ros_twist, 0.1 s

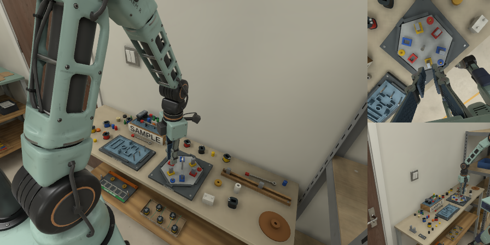R 370 123 950, 0 0 -100, -15 -99 0, 18. Base. Camera 58 -297 1467, 54 63 -56, 78 -62 6

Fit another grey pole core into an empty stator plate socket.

twist: {linear: {x: 0.112, y: -0.117, z: 0.062}, angular: {x: 0.00, y: -0.02, z: -0.46}}
gripper: {position: 0.022}
cmd_vel: {linear: {x: 0.000, y: 0.000}, angular: {z: 0.00}}
